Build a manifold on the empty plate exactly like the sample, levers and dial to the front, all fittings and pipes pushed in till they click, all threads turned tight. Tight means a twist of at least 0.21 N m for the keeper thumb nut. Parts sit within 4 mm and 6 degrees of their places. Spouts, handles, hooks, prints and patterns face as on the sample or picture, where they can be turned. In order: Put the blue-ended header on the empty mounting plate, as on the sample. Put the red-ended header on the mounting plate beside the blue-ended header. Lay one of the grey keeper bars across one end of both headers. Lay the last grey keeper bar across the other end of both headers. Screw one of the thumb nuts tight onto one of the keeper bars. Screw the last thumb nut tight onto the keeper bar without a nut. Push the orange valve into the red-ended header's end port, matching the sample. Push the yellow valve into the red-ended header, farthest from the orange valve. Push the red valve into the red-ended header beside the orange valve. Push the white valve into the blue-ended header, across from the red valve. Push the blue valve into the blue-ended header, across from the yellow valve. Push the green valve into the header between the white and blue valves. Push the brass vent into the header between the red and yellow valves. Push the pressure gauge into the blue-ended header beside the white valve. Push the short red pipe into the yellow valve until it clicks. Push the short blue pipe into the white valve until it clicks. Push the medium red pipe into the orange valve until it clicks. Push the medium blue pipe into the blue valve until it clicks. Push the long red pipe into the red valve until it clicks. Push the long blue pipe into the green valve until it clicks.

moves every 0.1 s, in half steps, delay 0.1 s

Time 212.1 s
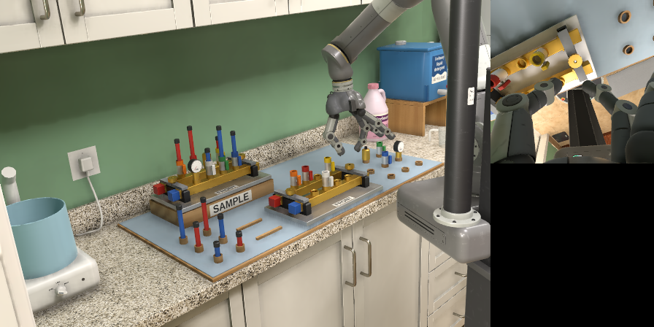C518 R573617629507600498597493523031t500472676i530621660m500526678r470624657e614498558

R567510583503516501500
R568510582503516501500i500503497e510516546
R568512582503516501500e512518550
R569512584503516501500i500503497
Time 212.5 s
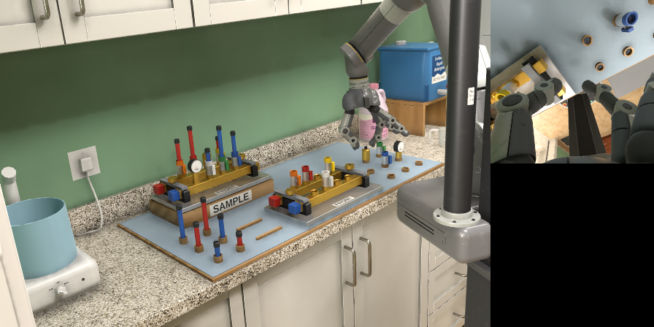C518 R586619645507600499599494513031t500472676i530620661m500526678r470624657e615501567

R567512583503518501500i500503497
R567512583503518501500i500503497
R563520576503514501500i500506494
R552534563503512501500
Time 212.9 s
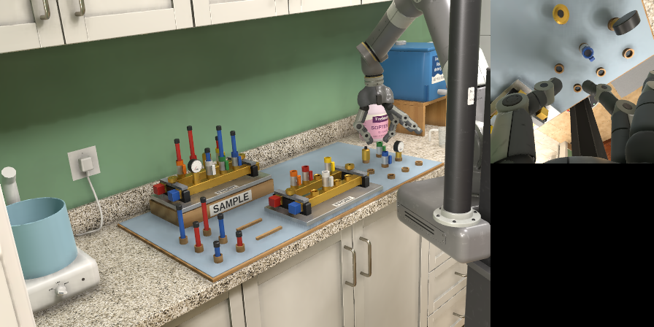C518 R601621664506600499600494499031t500472676i530618663m500526678r470624657e617507579

R536540545503508501500
R517536520502504499500
R503522505
R497508499
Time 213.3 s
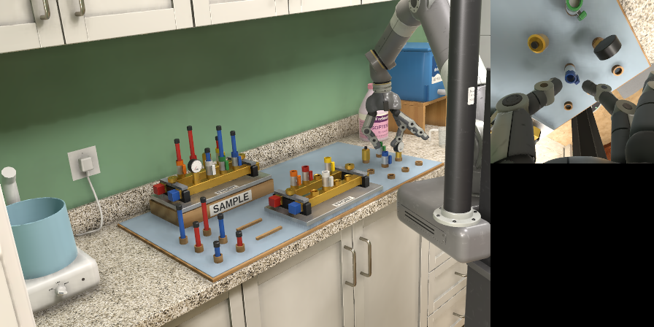C518 R609630674505600499600495493031t500472676i530619662m500526678r470624657e618513589

hold
hold
R499514498
R499526498
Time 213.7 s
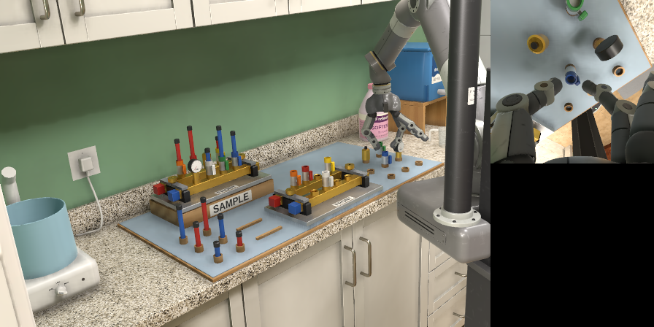C518 R609631674505600499600495493031t500472676i530619662m500526678r470624657e618513589

R499532498
R500526500
R500516500
hold
